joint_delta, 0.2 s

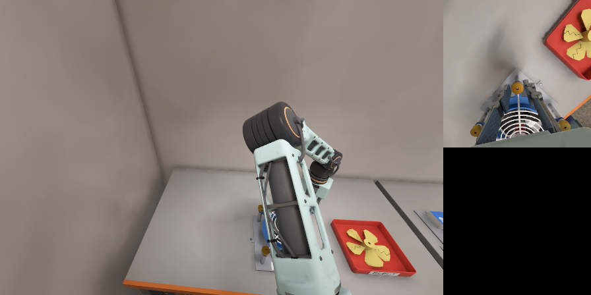R joints -20 54 -52 101 53 53 157, 511 -153 917, -1 0 -100, -54 -84 1, 35. Torso joints 422. Base. Camera 7 144 1575, 81 9 -59, 11 -99 0

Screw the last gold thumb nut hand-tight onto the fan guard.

R496492493502494506503500 B500500500
